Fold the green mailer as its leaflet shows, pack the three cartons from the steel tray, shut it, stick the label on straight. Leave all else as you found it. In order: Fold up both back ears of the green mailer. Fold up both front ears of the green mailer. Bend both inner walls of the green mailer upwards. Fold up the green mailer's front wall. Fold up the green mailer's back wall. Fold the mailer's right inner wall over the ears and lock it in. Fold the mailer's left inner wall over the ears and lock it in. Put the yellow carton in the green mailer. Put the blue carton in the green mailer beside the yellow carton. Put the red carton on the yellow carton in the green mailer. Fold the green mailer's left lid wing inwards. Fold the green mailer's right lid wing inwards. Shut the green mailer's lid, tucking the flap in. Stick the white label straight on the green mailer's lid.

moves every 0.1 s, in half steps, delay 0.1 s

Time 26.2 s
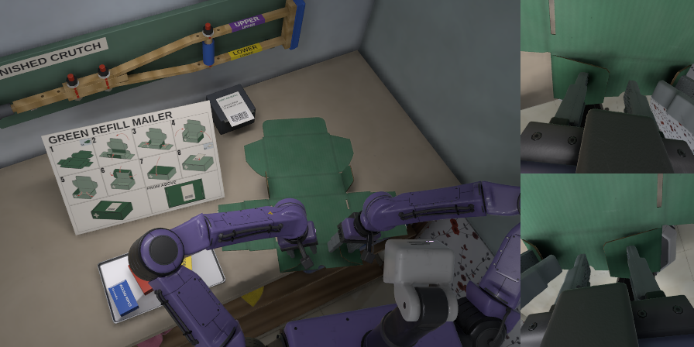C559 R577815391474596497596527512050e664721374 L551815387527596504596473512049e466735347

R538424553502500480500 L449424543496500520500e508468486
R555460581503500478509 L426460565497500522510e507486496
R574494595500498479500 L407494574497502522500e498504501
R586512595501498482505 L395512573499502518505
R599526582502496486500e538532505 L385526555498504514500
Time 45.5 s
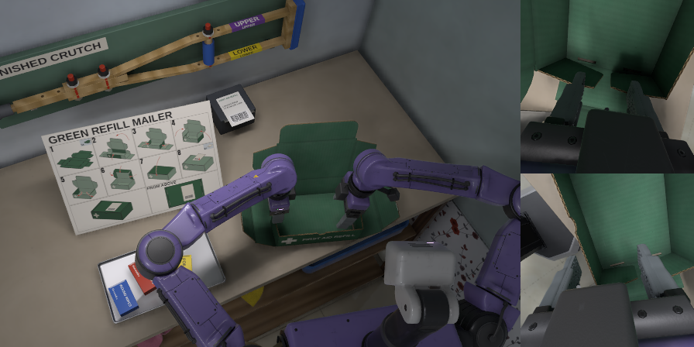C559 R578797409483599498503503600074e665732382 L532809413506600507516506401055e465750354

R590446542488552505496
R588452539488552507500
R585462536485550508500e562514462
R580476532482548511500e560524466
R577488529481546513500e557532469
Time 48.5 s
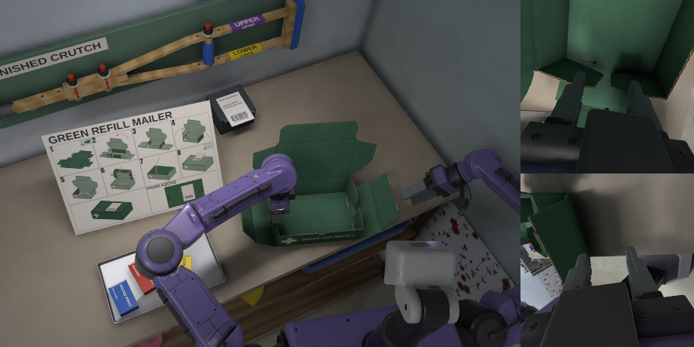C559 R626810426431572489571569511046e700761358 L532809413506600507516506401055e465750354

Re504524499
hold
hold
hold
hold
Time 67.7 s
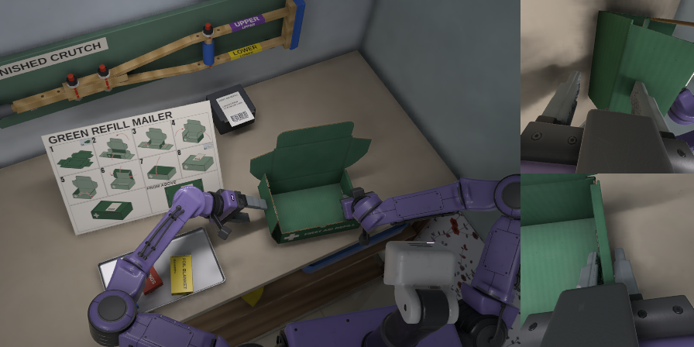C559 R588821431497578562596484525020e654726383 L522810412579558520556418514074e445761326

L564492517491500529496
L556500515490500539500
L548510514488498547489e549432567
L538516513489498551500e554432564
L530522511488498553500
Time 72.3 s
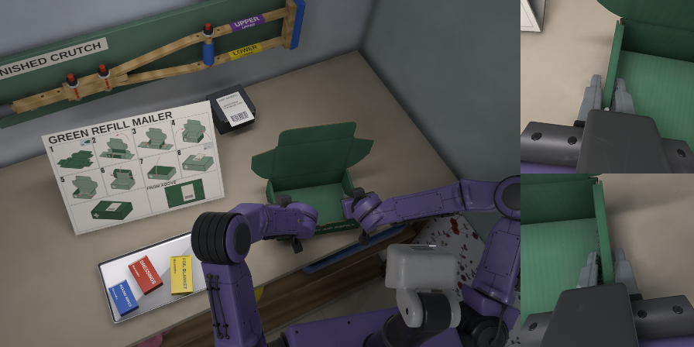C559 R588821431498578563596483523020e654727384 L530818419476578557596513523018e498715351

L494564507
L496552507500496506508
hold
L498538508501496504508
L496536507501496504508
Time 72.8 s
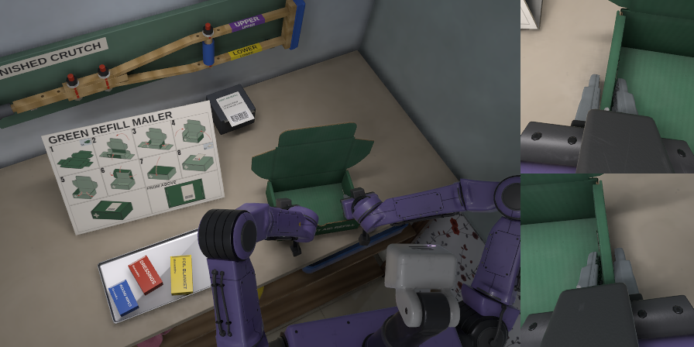C559 R588821431498578563596483523020e654727384 L530822419474578557596515522021e501717353

hold
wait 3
L496536507e518520522
L496540507503494505500e520522525
L496542507
hold
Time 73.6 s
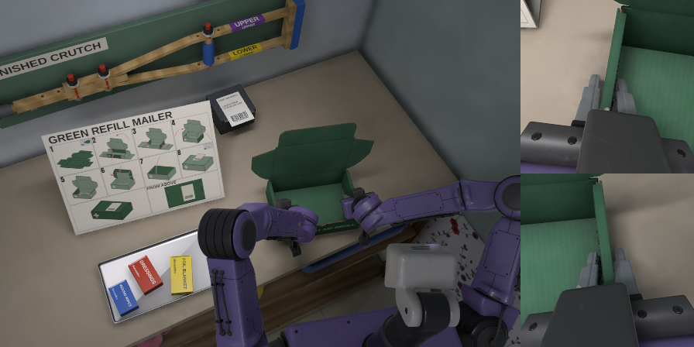C559 R588821431498578563596483523020e654727384 L530822419474578557596515522021e500717354

hold
hold
R499506502502498499500 L498530506503496505500
R498500499500500500500 L498520506501498502500
R493498496500498500500 L499510504
R486498492500496500500 L498500501502500501500
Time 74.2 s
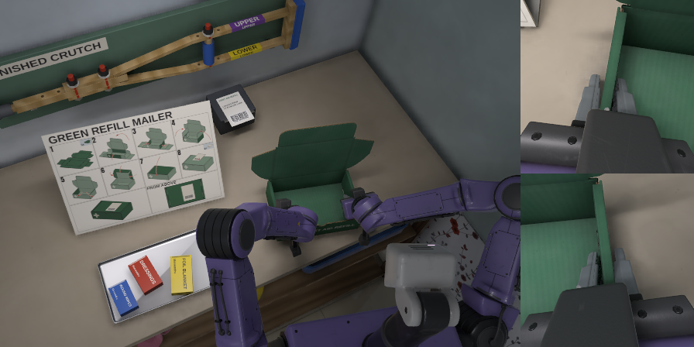C559 R588821431498578562596484523020e654727383 L530822419475579556596515522020e500717353

R477498485501494498500 L492498491502498501500
R468498476502492499500 L483498480501496502500
R461500471502490499500 L477500466499492502500
R459502469501490498500 L473500457499490502500
R459502469501490498500 L471502452499488502500
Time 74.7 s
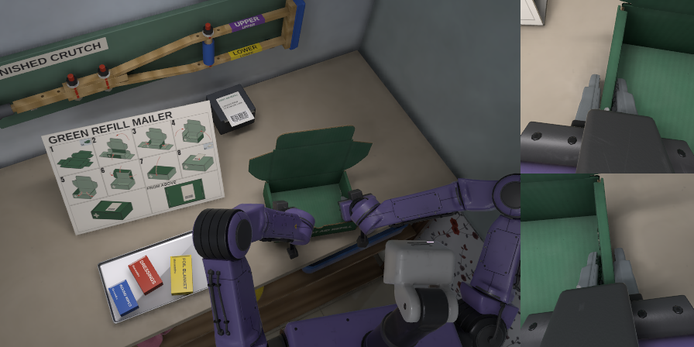C559 R585821428496578563595484526020e651726383 L527822416474578557596514524020e498715350

R459502469501490498500 L469502449499488502500e489486482
R462502472501492498500 L470502453499490502500
R470502476501494498500 L473502458499492502500
R479502485501496498500 L483502472
hold
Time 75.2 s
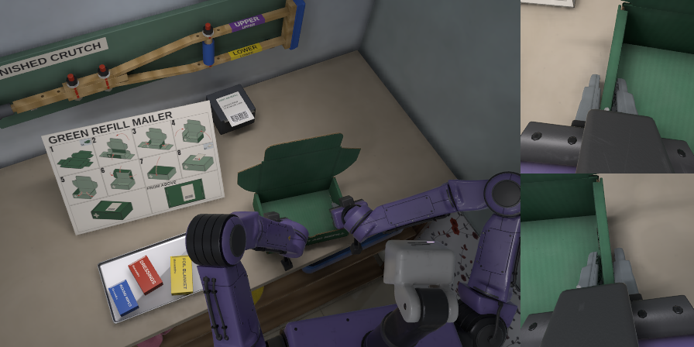C559 R578821423493578562594484531019e647725384 L521822407471578555594514530020e495712346

L498502493498498501508
hold
hold
L501502498499500502500
hold
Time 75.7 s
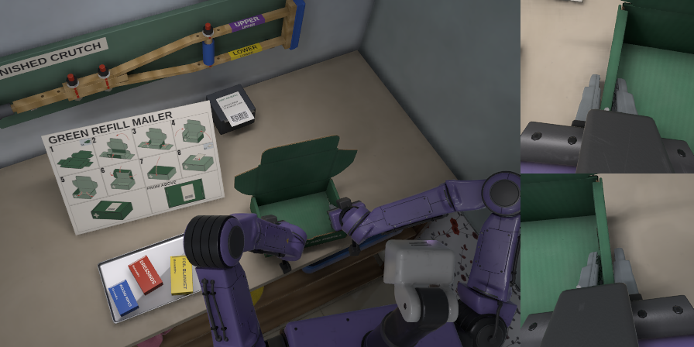C559 R577821422492578562594484532019e646725384 L520822406470578555594514531020e495712346

R500502500
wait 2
R500502500501500498525 L500502500499500502524
R500494500499500498500 L501496498498500501500
R501460498487502496500e520484483 L501462498489500497500
R503418497474504496500e543472467 L501424496478498489500e447478440
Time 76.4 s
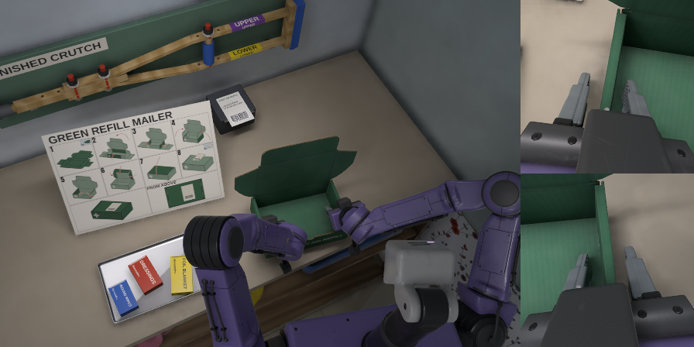C559 R577820422493579561593484532044e647724384 L520821405470579553594515531044e494711345

R504388493463500499500e566474459 L500392492468498482500e420480420
R507384492460494502500e578488463 L498386485463498478500e408496422
R512406495462480509500 L484410478459500475500e408514437
R518432503468470516500 L470438474457500475500e412528453
R524456509475462520500 L455466468457498475500e417538465
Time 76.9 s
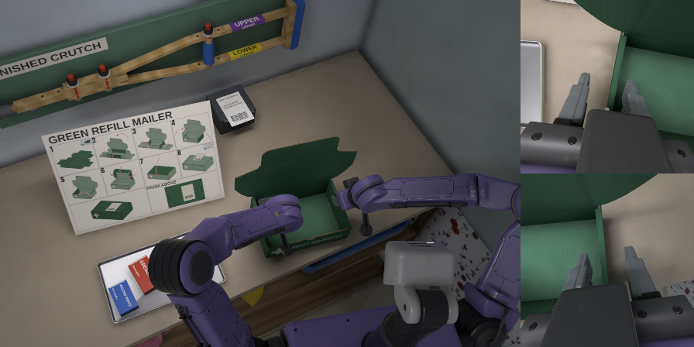C559 R579801422488591540591494541044e662723377 L518802403481593533595509529044e478711332

R528468511479458521497 L448480464457498475500
R530474511481458521500 L440490457456498474500
R530474511482458524500 L433492453457500475505
R530476511482458524500 L417498442466504481500
R530476511482458524500 L405500428476508489506e424554427
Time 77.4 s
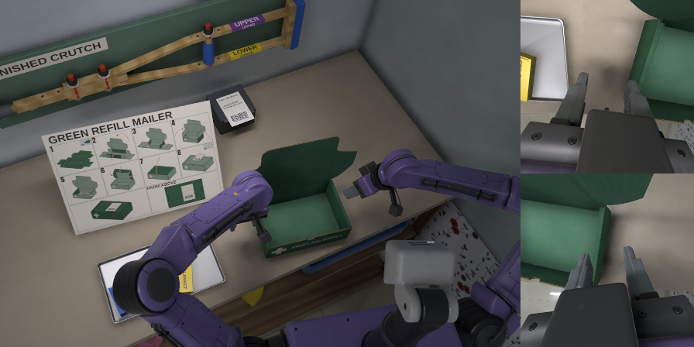C559 R584795424466592521576514564041e678736375 L507799395497600506596501528049e464719325

R531476509483456522500 L396506416485512493500e412578405
R531474507483456522500 L392508409492514498505e401616393
R531472507485456523500 L390512408496516499500e402658389
R530472511486458525500 L392512409498516501505e413698392
R527472514490458526500 L391512411498516501500e438728402
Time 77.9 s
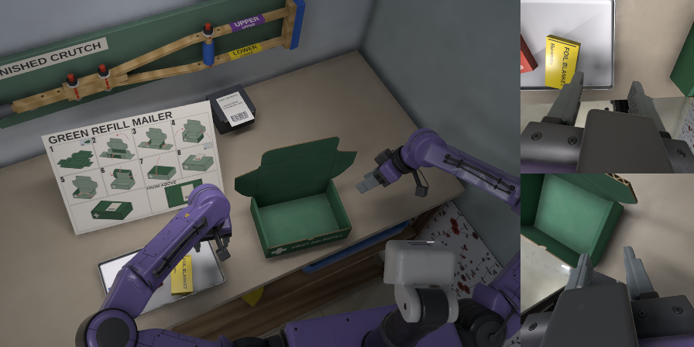C559 R590790425450586498551532580041e684744374 L486800378501600501598499519064e445742304

R521474519495460530500 L398512417499516504500e468722417
R512472522503464532500 L422512441
R505474526510466536500 L450510464
R499476531516470538500
R494476534520474539500
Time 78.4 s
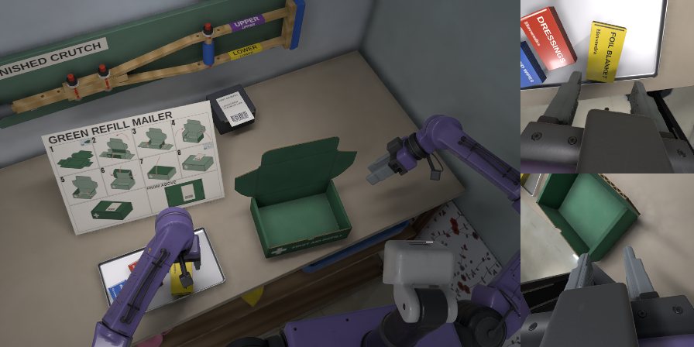C559 R593784430434574485522538590041e685750376 L473802367501600501599499512064e442772293

R490476533521476540500
R488476532521478540500
R488476532523478540500
R490476533523478542503 L500500500
R490476533523478542500
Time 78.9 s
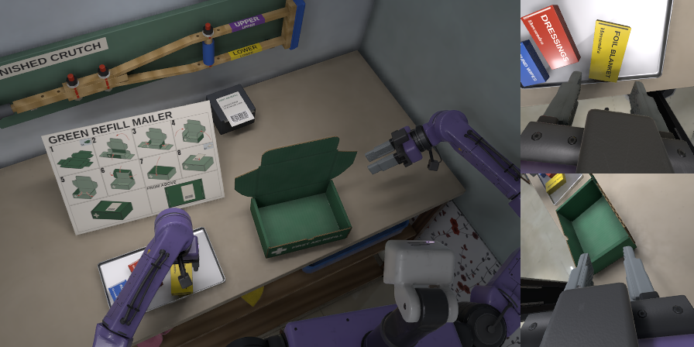C559 R591780436419556482498528596044e684755378 L472802367500600500599500512064e442772293

R490476533523478542500
R491474531523478540500
R491476531523478540500
R491474529521478540500
R493476529520480539500
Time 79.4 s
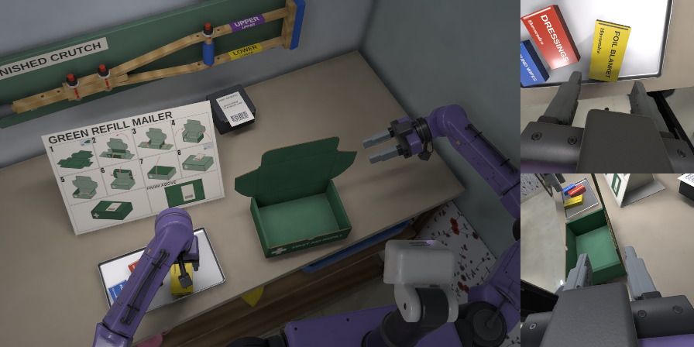C559 R589775442410536476478510597044e680760382 L472802367500600500599500512064e442772293

R494482521516486530500
hold
R499496504
hold
hold
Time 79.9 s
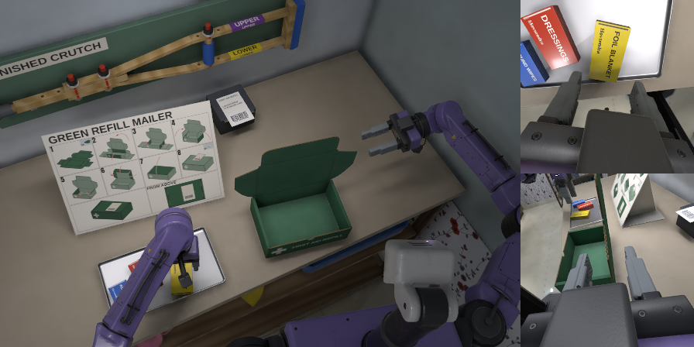C559 R588773445407526472471499596044e677762385 L472802367500600500599500512064e442772293

hold
hold
hold
L501498498
L499498496
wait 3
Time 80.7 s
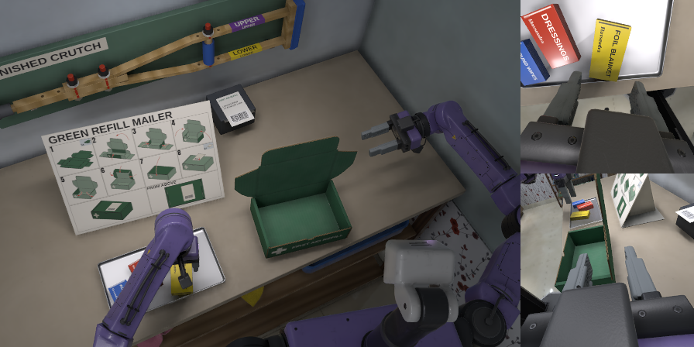C559 R588773445407526472471500596044e677762385 L472802366500600500599500512064e442773293

hold
L500536508500500500504
L499572516500498500506e500500494
L500602521
L499608518
L500596513
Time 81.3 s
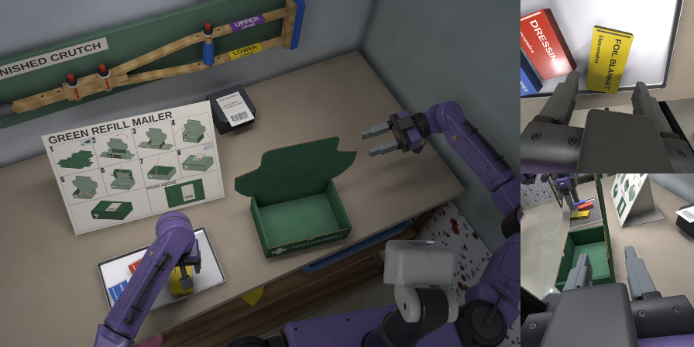C559 R588773445407526472471500596044e677762385 L472814369500600500599500513070e442773292

L500576506
L501548502
L500526500
hold
L500504500500500500497
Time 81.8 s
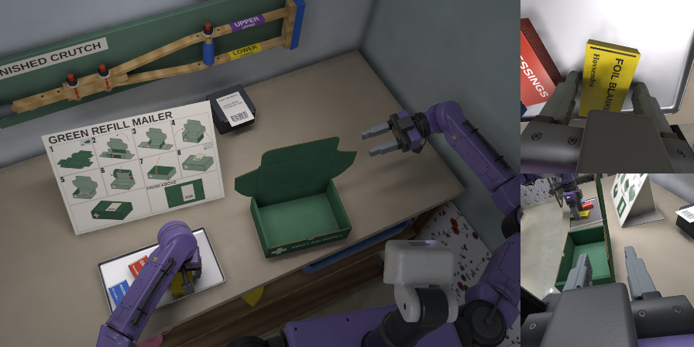C559 R588773445407526472471500596044e677762385 L472824370500600500599500513070e442774292

L500500500500500500496
L500500500500500500497
hold
L500500500500500500497
hold
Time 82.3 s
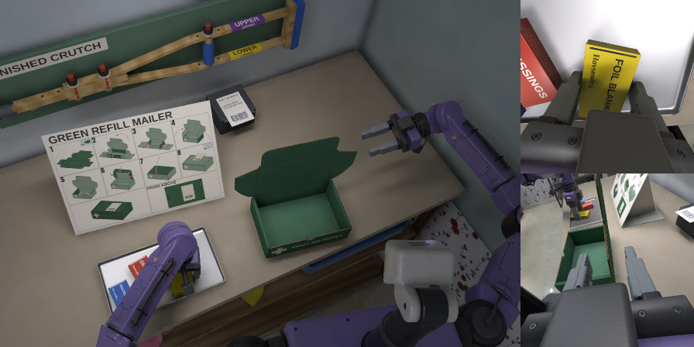C559 R588773445407526472471500596044e677762385 L472824370500600500599500513061e442774292

L500500500500500500497
hold
L500500500500500500497
hold
L500500500500500500497
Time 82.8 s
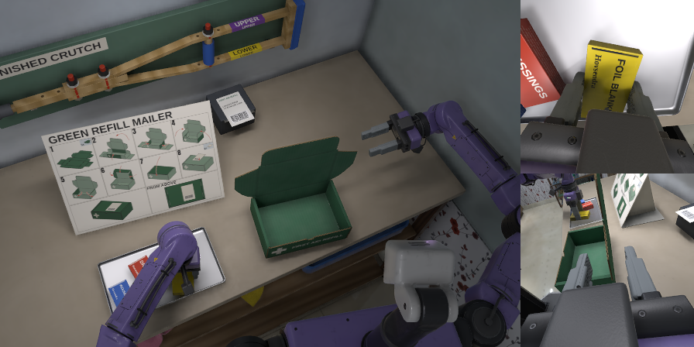C559 R588773445407526472471500596044e677762385 L472824370500600500599500513055e442774292

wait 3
L500456500
L502412501
L514380508500498500500
L534376521500496500500
L563404542500492500500
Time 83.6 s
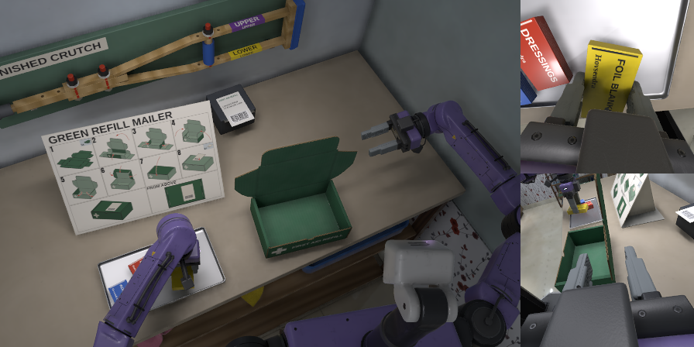C559 R588773445407526472471500596044e677762385 L474810371500600500599500514054e441768294

L588436560500488500500
L607466574500486500500e528358609
L618482579500484500500
L622490581501484498500
L624492581501486498500
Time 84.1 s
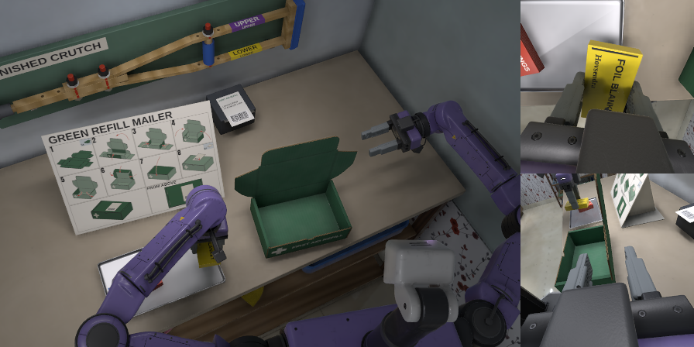C559 R588773445407526473471500596044e677762385 L492801384499600499597501523055e447741314

L627494578503488497500e575424619
L629496572502492499500e581440614
L632498567e584454609
L633498563e592464605
L636500562e596472598
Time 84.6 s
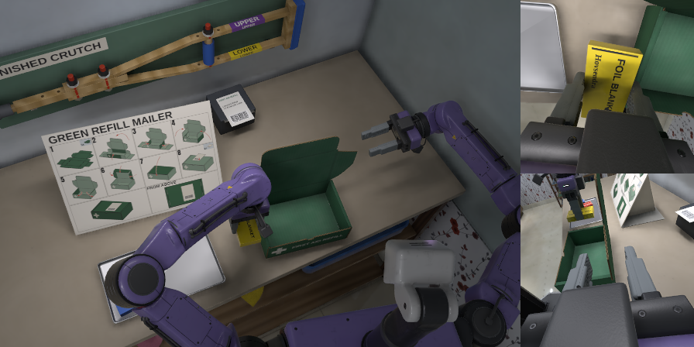C559 R588773445407526473471500596044e677762385 L517800398499600499596501529055e462728337

L637500560e601480593
L637500560e605488588
L635500559e609496581
L635502559e613504576
L631510558e613514569
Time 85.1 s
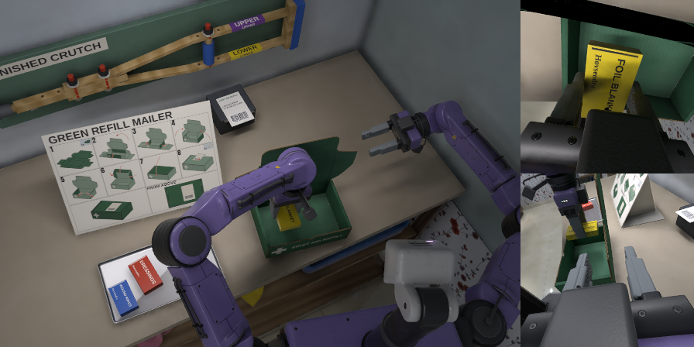C559 R588773445407526473471500596044e677762385 L543800410499600499596501529055e483726354

L611540548e598528563
L587574539e577544557
L553606524e549552546
L525620514e526558539
L508606507e512548529
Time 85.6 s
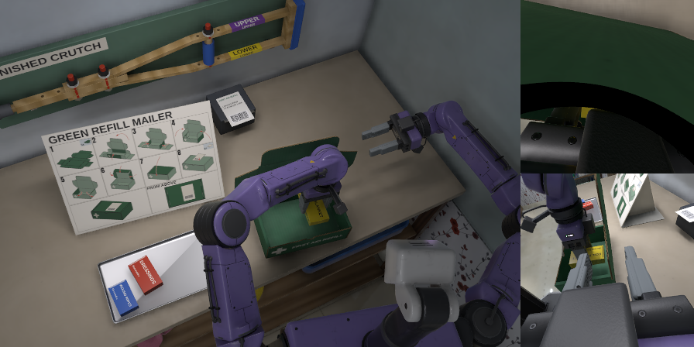C559 R589773445407526473471500596044e677762385 L559814417499600500596501529055e498733365

L501580502
L498548499
L498524499
hold
hold
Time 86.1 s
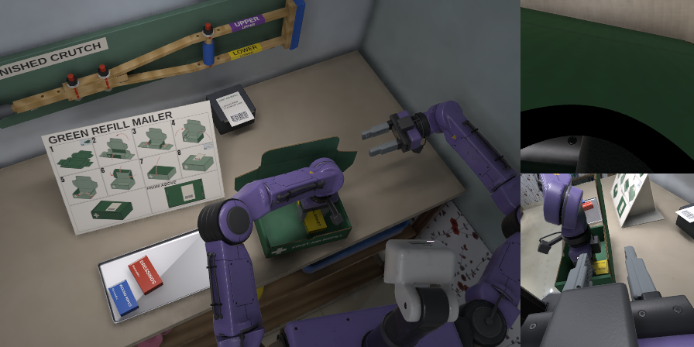C559 R588773445407526472471500596044e677762385 L559824417500600500596500528055e499738367

hold
hold
L500500500500498500511
hold
hold
hold
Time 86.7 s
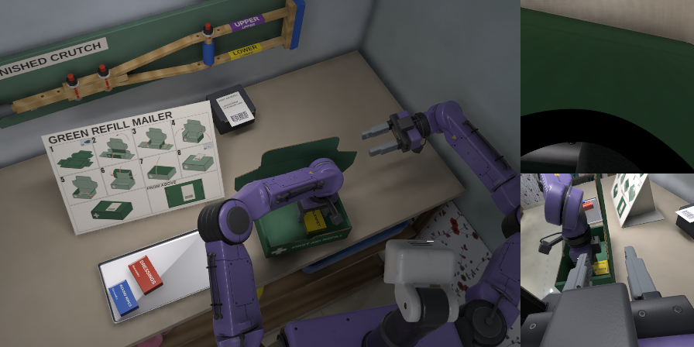C559 R588773445407526472471500596044e677762385 L559824417500600500596500529066e499738367

L500476500
L500432500
L495392496e487454473
L488368492e479446465
L464380481
L428410468
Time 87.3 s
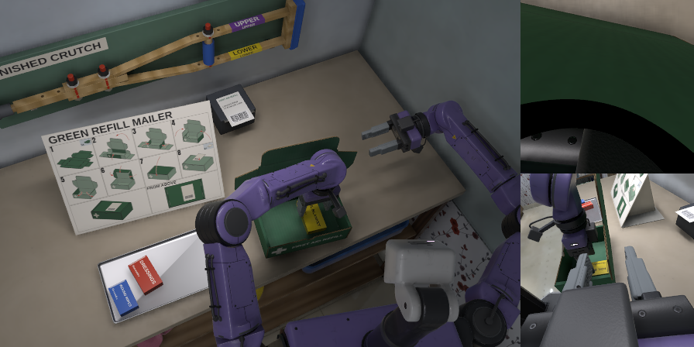C559 R589773445407526472471500596044e677762385 L558809416500600500596500529066e496730363

L397446454
L376474446e391482432
L368488439e385496426
L366496439e384506421
L364498438e390512415
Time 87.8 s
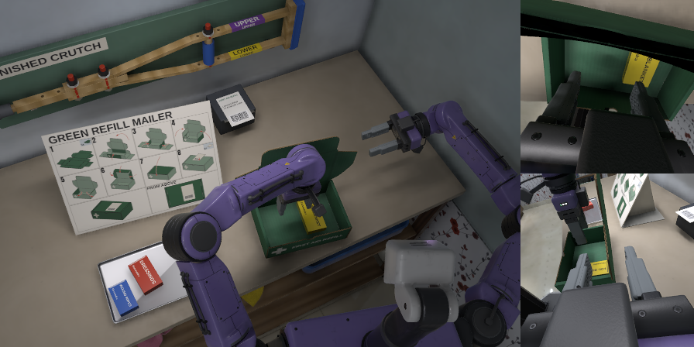C559 R588773445407526472471500596044e677763385 L538799408500600501596500529066e477725349

L366498439e394518408
L365500436e400526401
L365500434e406536397
L368502433498498501500e412544390
L369504429498494501500e419556386
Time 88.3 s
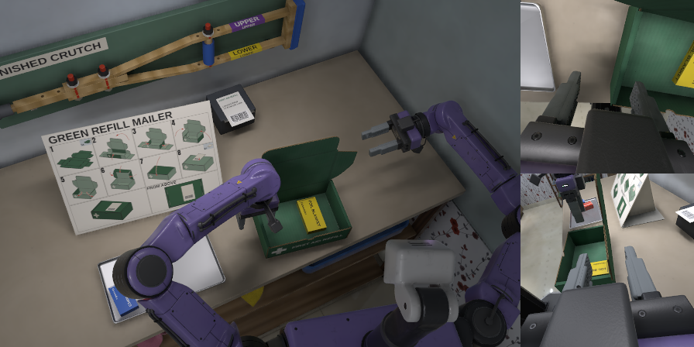C559 R588773445407526472471500596044e677762385 L512799396500600501596500529066e457731330

L372506426498490501500e425568381
L373506422498488501500
L374506420498488501500
L376508419498488499500e452626383
L378508419500488500500e464652391
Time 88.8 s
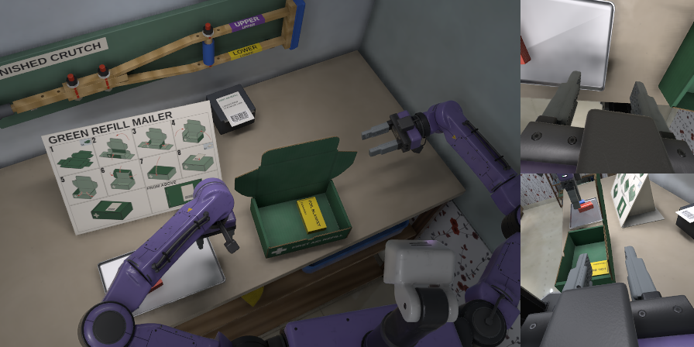C559 R588773445407526472471500596044e677762385 L487799382500600501593500535066e444747306

L378510419499488502500
L376510419499486502500
L376508421497486503500e513630416
L374508420498486501500e523600417
L374508420497486503500e527566418
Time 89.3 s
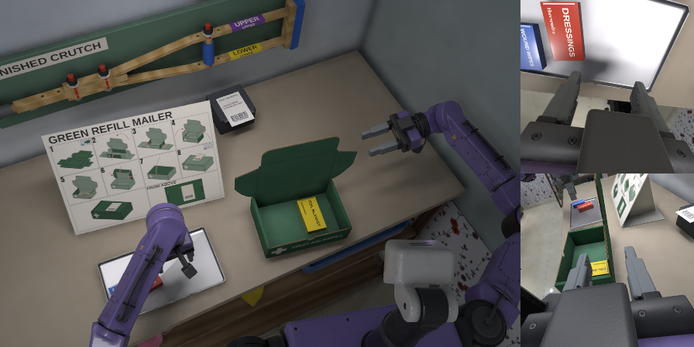C559 R588773445407526472471500596044e677762385 L464800366501600501590498543066e443776288

L372508418497486503500e529540419
L372508418497486503500e529522423
Re498506501 L392506428498488501500e525506439
L427504451e516500461
Le508498480
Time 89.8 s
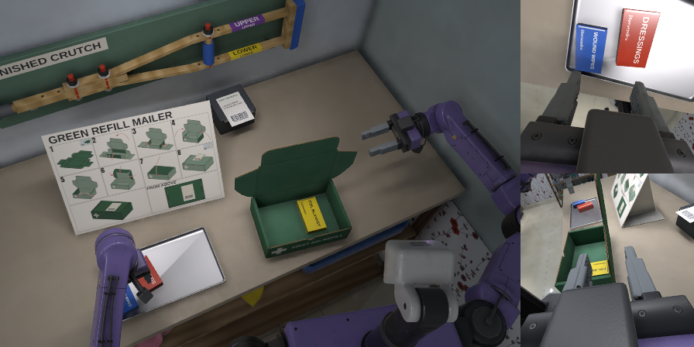C559 R588773445407526472471500596044e677763385 L441801352501600501586499550066e448782275

hold
hold
hold
hold
L495534511e501502498
L492568520500498500500e503518503
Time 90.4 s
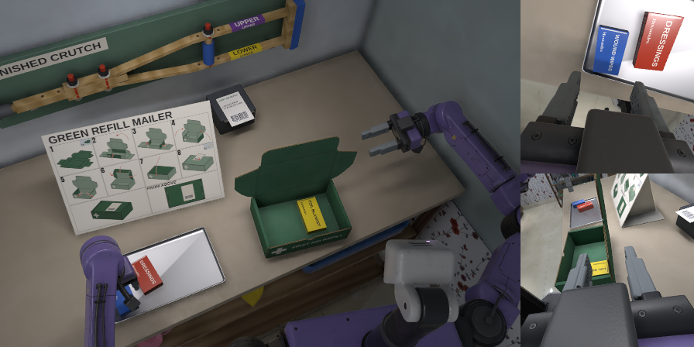C559 R588773445407526472471500596044e677763385 L438802350500600500586500551066e448781274

L491596524
L492600520
L496588513
L498570508
L499544502
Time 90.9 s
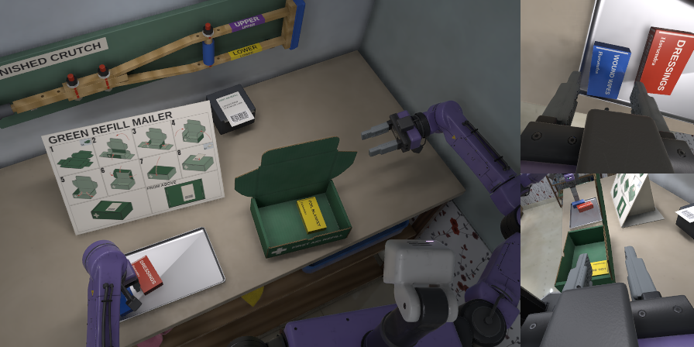C559 R588773445407526473471500596044e677763385 L437818353501600500585500552066e450787274

L500524500
hold
L500502500500500500497
L500500500499500502496
hold
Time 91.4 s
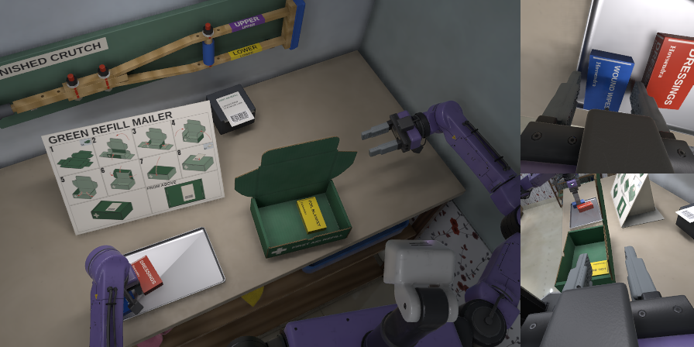C559 R588773445407526472471500596044e677763385 L437823354500600500585500552061e451789273

L500500500500500500497
L500500500500500500500
L500500500500500500497
hold
L500500500500500500497
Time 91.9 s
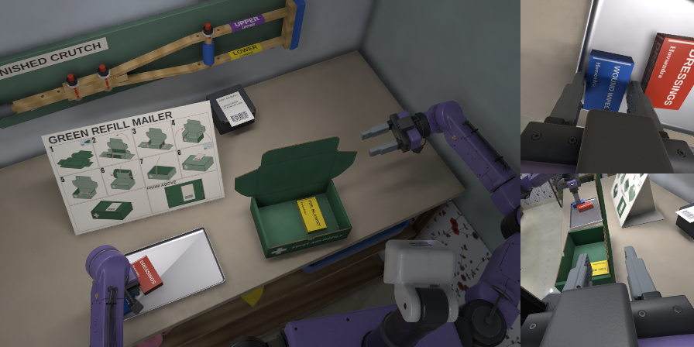C559 R588773445407526472471500596044e677763385 L437823354500600500585500552056e451789274

hold
L500500500500500500497
hold
L500498500500500500497
hold
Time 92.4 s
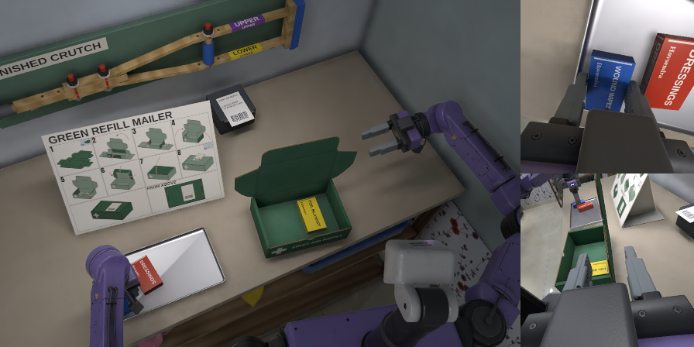C559 R588773445407526472471500596044e677763385 L437823354500600500585500552048e451789274

hold
L500500500
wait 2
L500454500
L504412501
L523382513500502500500
L550386528500506500500
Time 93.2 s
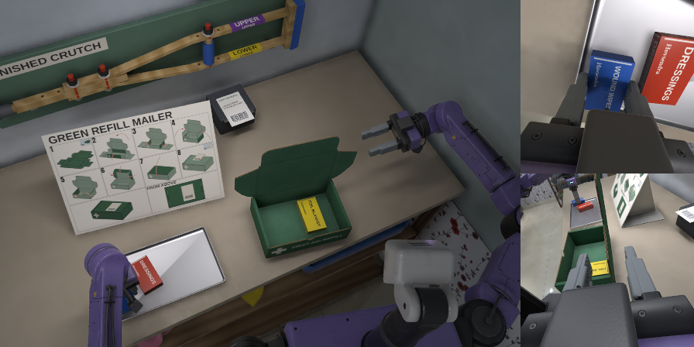C559 R588773445407526472471500596044e677763385 L436815354500600500585500552048e449784275

L582416546500508500500
L606448559500512500500
L622474568500512500500
L629488572500514500500
L631492573501514498500
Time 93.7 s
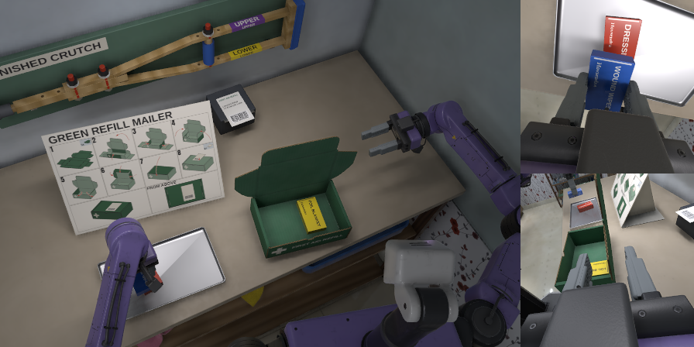C559 R588773445407526472471500596044e677763385 L453802363499600500588501547048e443772286

L631494573501514498500
L631494573501514498500
L633494573501514498500
L632494575501514498500
L632492575501514498500
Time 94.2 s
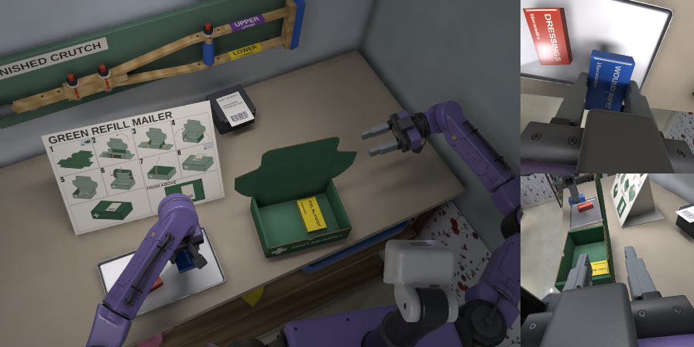C559 R588773445407526473471500596044e677763385 L479800378499600500592501538048e442758306

L630492575501514498500
L630494575502512499500
L633496573502510499500
L633496573502508499500e569448623
L633496573e579456620
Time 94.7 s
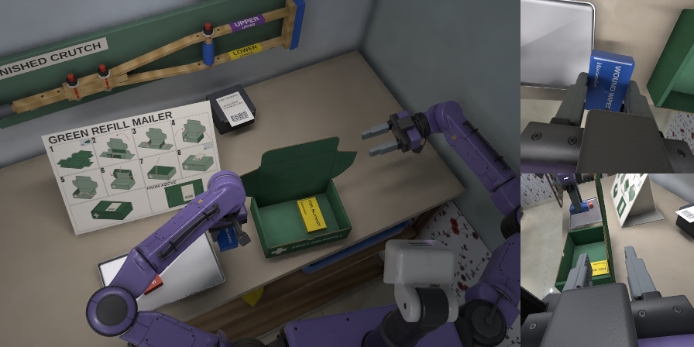C559 R588773445407526473471500596044e677763385 L504799392500600499595501531048e451744331

L633498573e586468616
L633500571e593472607
L631508571e599482601
L615534562e590500590
L593570551e573524576
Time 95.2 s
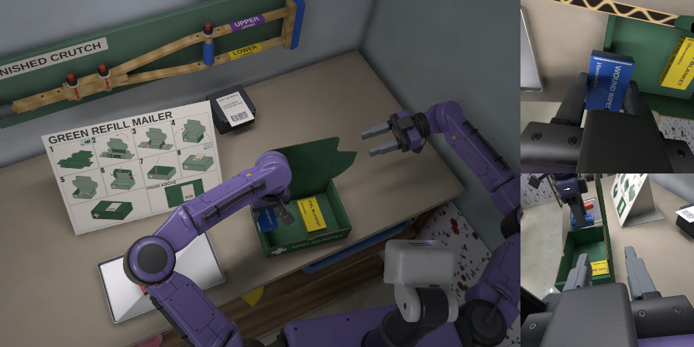C559 R588773445407526473471500596044e677763385 L529799405500600499596501529048e468739352

L559604534e543546557
L528622519e520558539
L508610509e505552525
L499584504e500540515
L498550501e500524508
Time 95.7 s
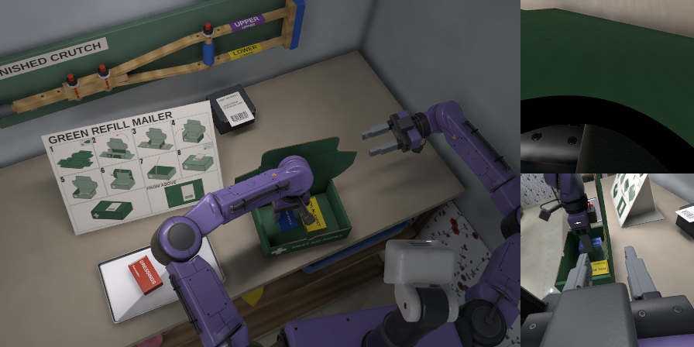C559 R588773445407526472471500596044e677763385 L539818411500600499596500529048e474747360

hold
hold
hold
hold
L500500500500500500511
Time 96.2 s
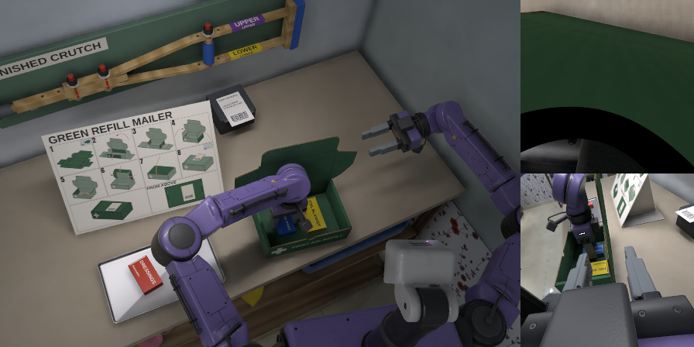C559 R588773445407526472471500596044e677763385 L539823411500600500596500529048e474749361

hold
hold
hold
L500492500
L500454500
L496410499e499456483
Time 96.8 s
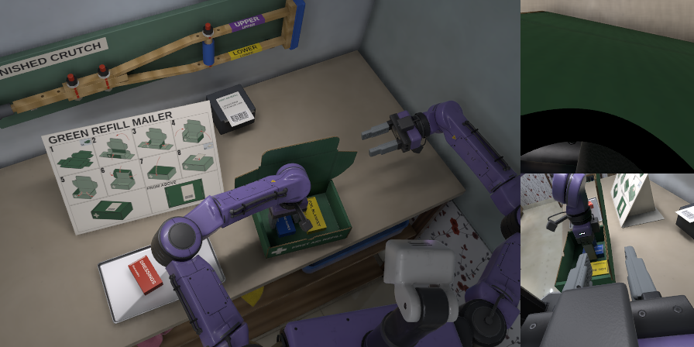C559 R588773445407526472471500596044e677763385 L539821411500600500596500529059e474748360

L484378491e488446469
L466372481e475446457
L434402463e448462438
L403438448e424482421
L380470435e407504405
